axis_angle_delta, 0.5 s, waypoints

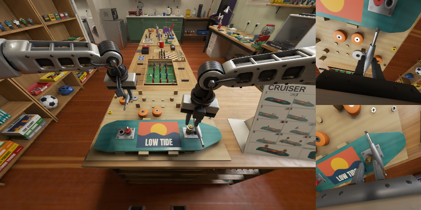R 372 -138 123, 0 0 -100, -22 -98 0, 25. L 501 140 156, 27 0 -96, 0 100 0, 20. Base. Head 0 45. Camera 121 0 473, 71 0 -71, 0 -100 0

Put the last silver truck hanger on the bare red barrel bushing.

right position: 0.0 0.0 0.0; rotation: -0.64 -0.77 0.04 0.1
left position: -12.0 1.9 -1.1; rotation: 0.07 0.77 0.63 0.7; gripper: 0.0
base: 0.0 0.0 0.0
head: -0.1 -0.1
